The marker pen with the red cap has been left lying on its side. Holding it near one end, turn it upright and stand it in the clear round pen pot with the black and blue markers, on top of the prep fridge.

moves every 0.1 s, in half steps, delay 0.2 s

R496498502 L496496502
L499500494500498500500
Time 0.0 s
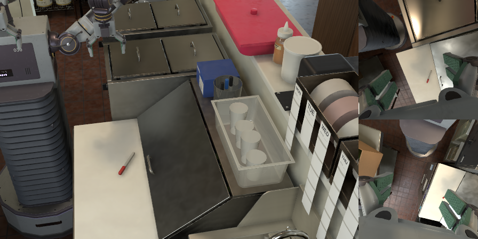C539 R338704601500600500598500518112e253676645 L426730637500600501598500518112e436704732

L501506484500492500500
L502516462500482500500
L505528438500468500500
L509540416498454499500e480456436
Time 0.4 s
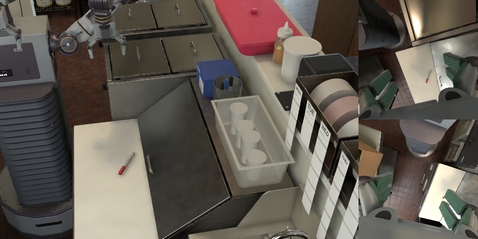C539 R338704601500600500598500518112e253676645 L426732633499600501597500524112e435702729

L512548404498442499500e473452425
L511554401498434499500e472456415
L512556404498430499500e488478413
L512556409496428500500e498494412
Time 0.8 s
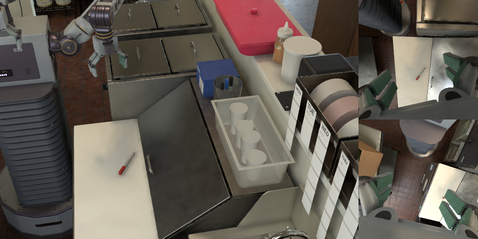C539 R338704601500600500598500518112e253677645 L429742614499600502581499559112e430692714

L511556413496428500500e507508415
L512558416496426500500e506512414
L510558419496424500500e506518414
L509560421498424499500e505524416
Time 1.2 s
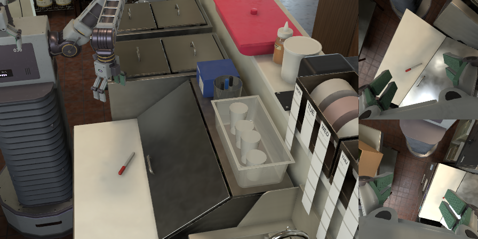C539 R338704601499600500598500518112e253676645 L432755595499600501540499591112e430692696

L508562423498422499500e507532415
L508564425498422499500e514546420
L509566428496422500500e511550425
L510568431496422500500e499544425
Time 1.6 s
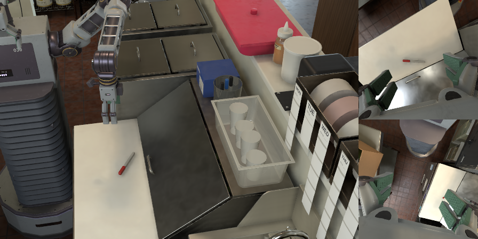C539 R338704601500600500598500518112e253676646 L434766581500600501493499600112e431696683

L508570434496424500500e495542424
L505574438498424499500e490542424
L506582440498424499500e496556427
L506586445497428501500e500566434
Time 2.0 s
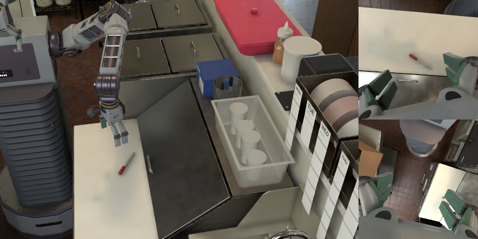C539 R338704601500600500598500518112e253677646 L436781567500600501442499582112e431705668

L506580456497440501500e499560448
L503566472498454499500e499550460
L501546484497470498500e502538473
L498528492498482499500e503532483
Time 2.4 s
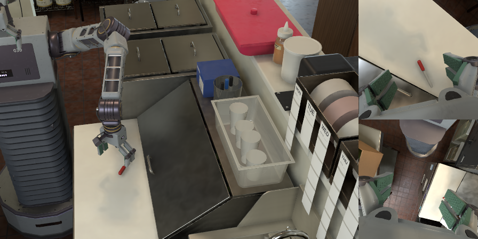C539 R338704601500600500598500518112e253676646 L438800556500600501410499543112e430718654

L498510499e501518491
hold
hold
hold
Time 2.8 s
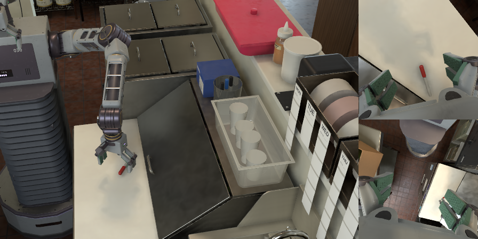C539 R338704601500600500598500518112e253676646 L438805554500600501407500536112e431721652

hold
hold
L496492502
hold
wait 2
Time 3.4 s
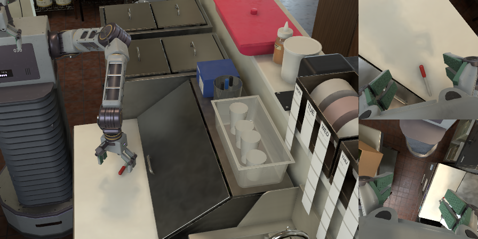C539 R338704601500600500598500518112e253676646 L438804554500600501407500536112e431721652

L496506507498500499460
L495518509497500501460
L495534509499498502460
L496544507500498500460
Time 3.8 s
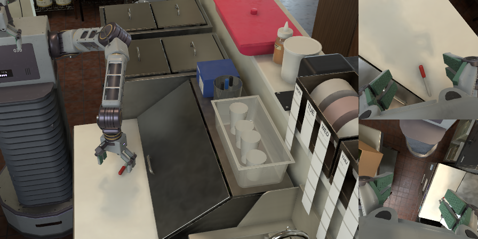C539 R338704601500600500598500518112e253676646 L437806555500600500407500536101e432721653

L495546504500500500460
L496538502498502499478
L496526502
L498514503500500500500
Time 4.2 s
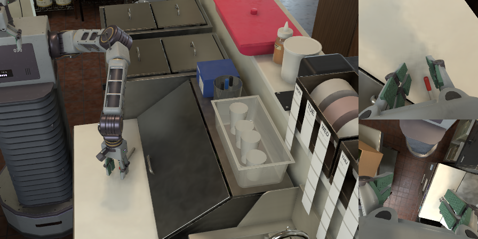C539 R338704601500600500598500518112e253676646 L437815556500600500407500536040e432724652

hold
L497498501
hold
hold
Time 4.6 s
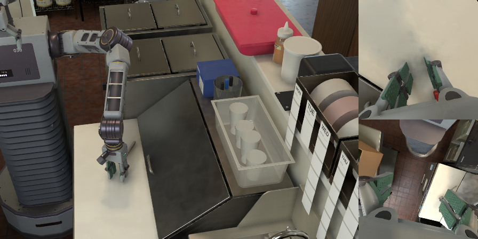C539 R338704601500600500598500518112e253676646 L437818556500600500407500536040e432725651

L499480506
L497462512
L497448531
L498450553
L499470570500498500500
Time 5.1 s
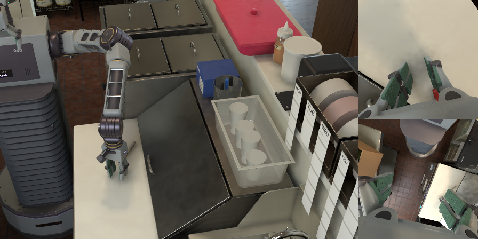C539 R338704601500600500598500518112e253676646 L437815556500600500407500536040e433723653

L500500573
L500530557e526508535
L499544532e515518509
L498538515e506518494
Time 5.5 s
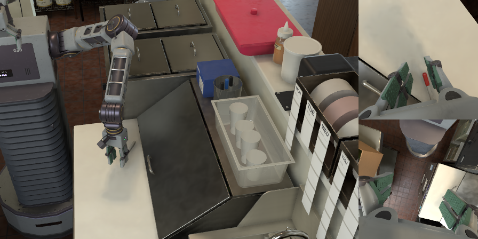C539 R338703601500600500598500518112e253676646 L437811571500600499406500535040e440718667

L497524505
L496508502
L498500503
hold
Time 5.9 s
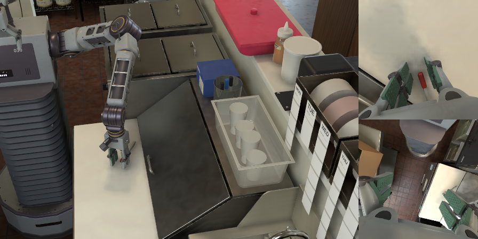C539 R338704600499600500598500518112e253677645 L437818573500600500406500535040e441720667

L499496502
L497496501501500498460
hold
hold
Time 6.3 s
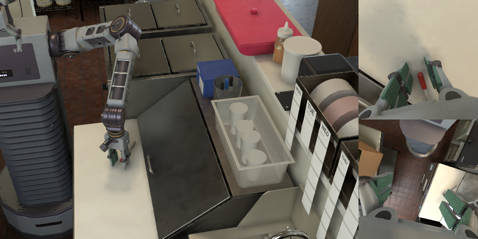C539 R338704601500600500598500518112e253677646 L437818573500600499406500535040e441721667

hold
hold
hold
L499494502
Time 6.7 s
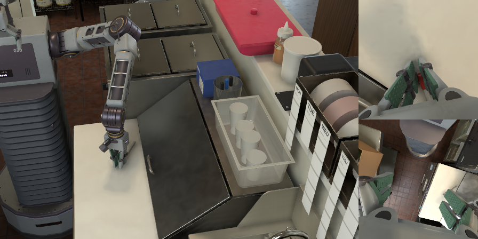C539 R338704601500600500598500518112e253677646 L437818573500600500406500535013e440720666

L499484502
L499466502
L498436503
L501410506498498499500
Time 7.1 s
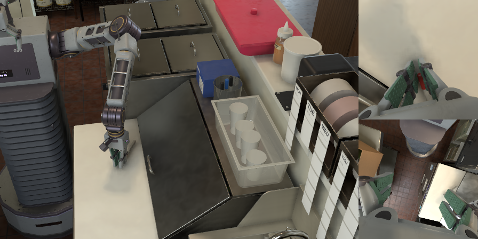C539 R338704601500600500598500518112e253677646 L437817573500600500406500535013e440720667

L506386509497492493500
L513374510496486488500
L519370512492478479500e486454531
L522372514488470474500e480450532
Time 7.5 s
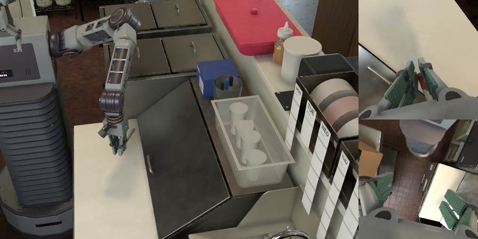C539 R338704601500600500598500518112e253677646 L438798574503600498405504532013e440714672

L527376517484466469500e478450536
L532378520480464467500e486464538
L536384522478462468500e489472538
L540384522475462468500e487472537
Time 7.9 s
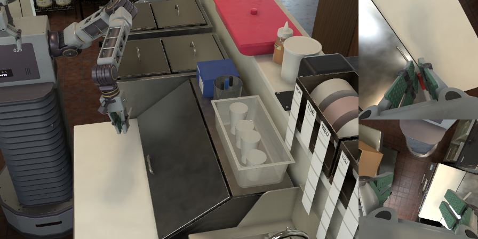C539 R338704601500600500598500518112e253676645 L445769577526596490404527507013e436702683

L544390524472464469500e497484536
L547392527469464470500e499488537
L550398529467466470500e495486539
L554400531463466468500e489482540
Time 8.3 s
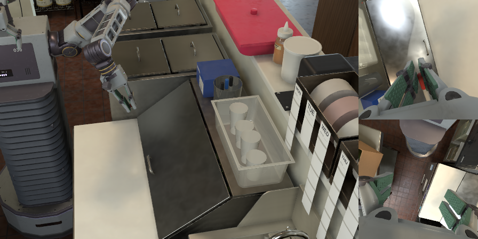C539 R338704601500600500598500518112e253676645 L453749581547587483412543479013e435699691

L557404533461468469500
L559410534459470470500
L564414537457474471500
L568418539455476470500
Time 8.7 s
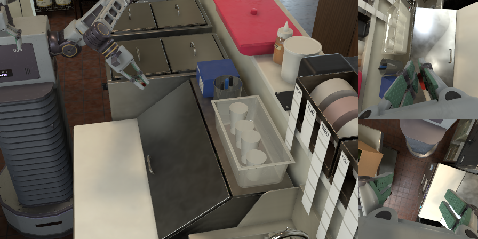C539 R338704601500600500598500518112e253676645 L467727588571566474434550444013e434696703

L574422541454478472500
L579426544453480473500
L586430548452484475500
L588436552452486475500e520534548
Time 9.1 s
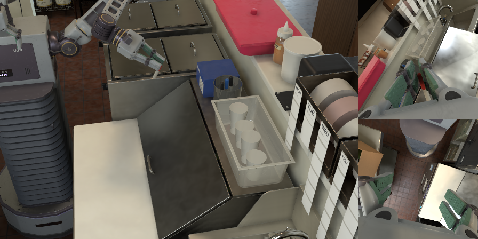C539 R338704601500600500598500518112e253676645 L480714594585544470451540422013e435697711

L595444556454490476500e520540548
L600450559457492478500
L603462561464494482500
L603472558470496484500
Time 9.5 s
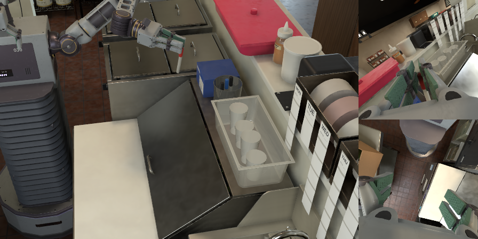C539 R338704601500600500598500518112e253676645 L500702605593518467464518409013e439704722

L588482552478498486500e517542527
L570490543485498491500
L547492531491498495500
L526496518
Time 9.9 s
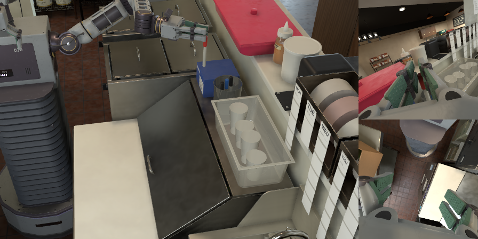C539 R338704601500600500598500518112e253677645 L522697616594501467467502406013e444716732

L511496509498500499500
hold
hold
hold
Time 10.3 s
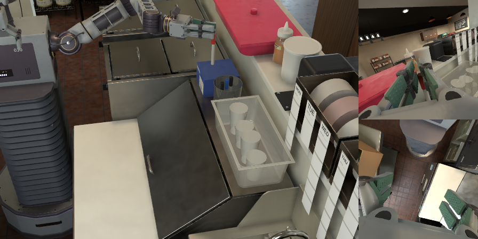C539 R338704601500600500598500518112e253677645 L526697618594500467467500406013e444718733

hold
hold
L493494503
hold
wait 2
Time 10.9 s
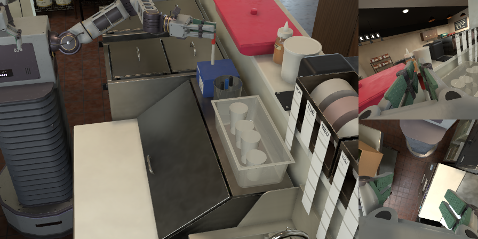C539 R338704601500600500598500518112e253677645 L526697618594500467467500406013e444718733

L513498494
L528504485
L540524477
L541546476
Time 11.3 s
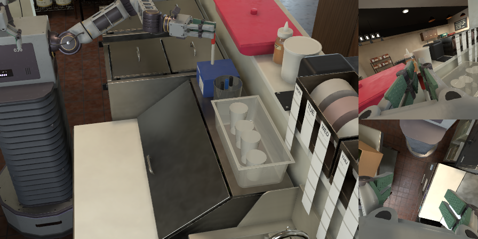C539 R338704601500600500598500518112e253677645 L527696618594500467467500406013e445718732

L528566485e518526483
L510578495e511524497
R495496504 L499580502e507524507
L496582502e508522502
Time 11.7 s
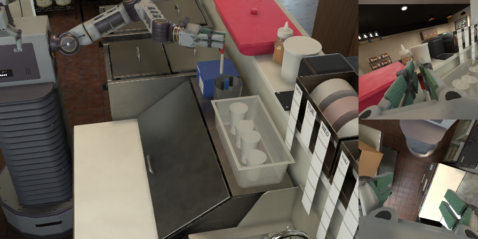C539 R338704601499600500598500518112e253676645 L535708613594500467467500406013e449723728

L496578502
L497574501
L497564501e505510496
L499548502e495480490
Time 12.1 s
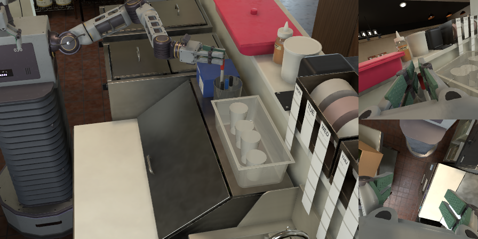C539 R338703601500600500598500518112e252676645 L535724613594499467467500406013e449726729

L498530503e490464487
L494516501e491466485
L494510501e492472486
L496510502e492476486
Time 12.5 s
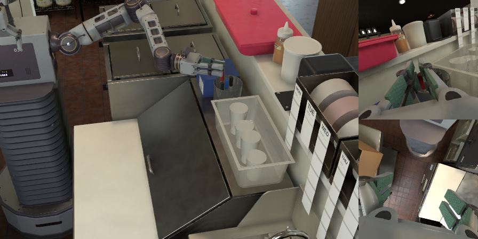C539 R338704601499600500598500518112e253677645 L536735613594499467467500406013e448723728

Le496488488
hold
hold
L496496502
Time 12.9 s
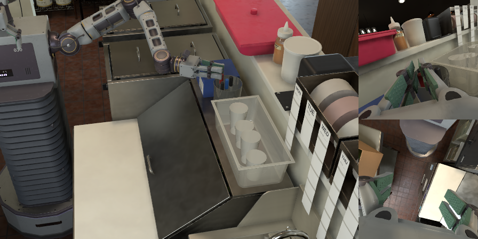C539 R338704601500600500598500518112e253676645 L535738613594500467467500406013e446717726

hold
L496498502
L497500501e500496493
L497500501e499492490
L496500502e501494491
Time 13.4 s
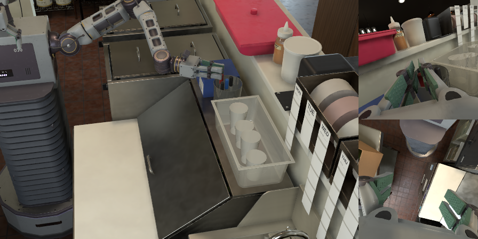C539 R338704601500600500598500518112e253677645 L535738613594500467467500406013e446717726

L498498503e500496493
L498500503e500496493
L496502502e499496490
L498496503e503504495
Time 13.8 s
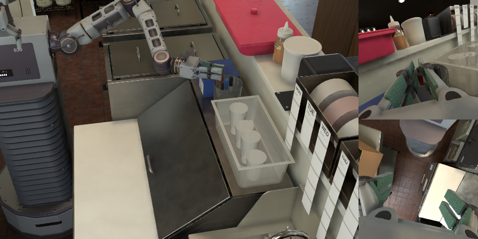C539 R338704601500600500598500518112e253676645 L535739613594500467467500406013e446715725

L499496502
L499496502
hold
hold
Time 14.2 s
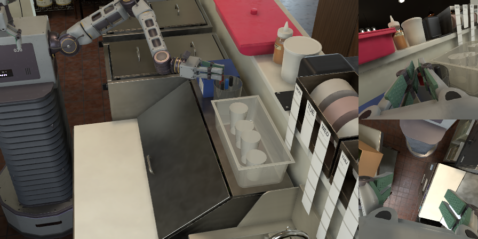C539 R338704601500600500598500518112e253677645 L535739613594500467467500406013e445715724

hold
R496498502 L496496502500500500517
hold
hold
hold
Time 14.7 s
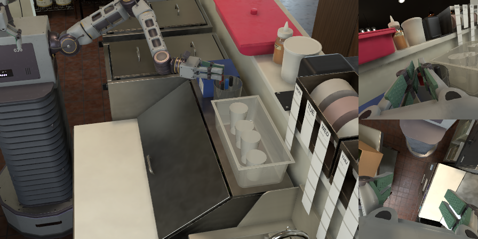C539 R338704601500600500598500518112e253677645 L535739613594500467467500406013e445715724

hold
L491488504
L481480507
L462466516
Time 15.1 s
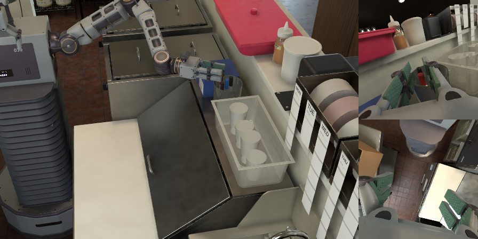C539 R338704601500600500598500518112e253677645 L535739613594500467467500406030e445715724

L439454523
L422448527e463460534
L416452530e460460534
L427466528e468470530
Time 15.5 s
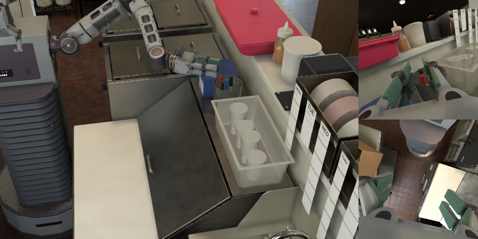C539 R338704601499600500598500518112e253677645 L526733616594500467467500406030e439708730

L448478520e479484520
L472490511e490492508
hold
hold
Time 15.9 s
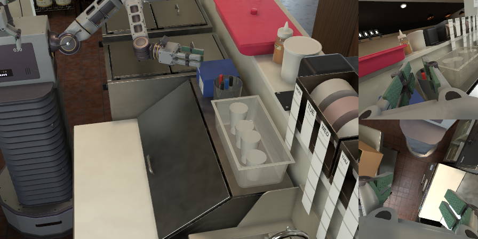C539 R338704601500600500598500518112e253677645 L513727621594500467467500406030e434704736

hold
hold
hold
L496494502
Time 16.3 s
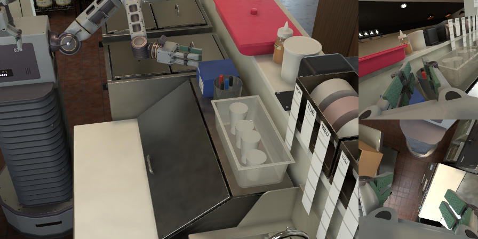C539 R338704601499600500598500518112e253676645 L513727621594500467467500406030e434703736

hold
hold
hold
hold
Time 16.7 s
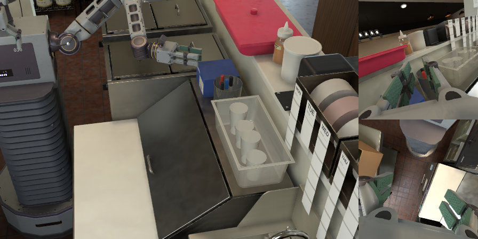C539 R338704601500600500598500518112e253676645 L513727621594500467467500406030e434703736

hold
hold
hold
hold
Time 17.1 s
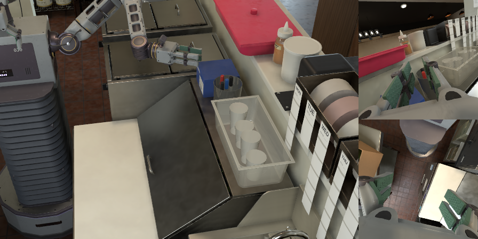C539 R338704601500600500598500518112e253676645 L513727621594500467467500406030e434703736

hold
hold
hold
hold
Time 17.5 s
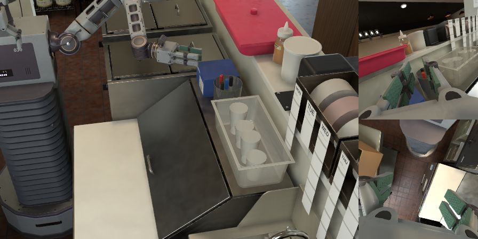C539 R338704601500600500598500518112e253676645 L513727621594500467467500406030e434703736

hold
hold
hold
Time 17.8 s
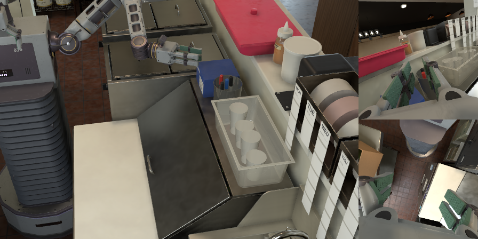C539 R338704601500600500598500518112e253676645 L513727621594500467467500406030e434703736

hold
hold
hold
hold
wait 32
done
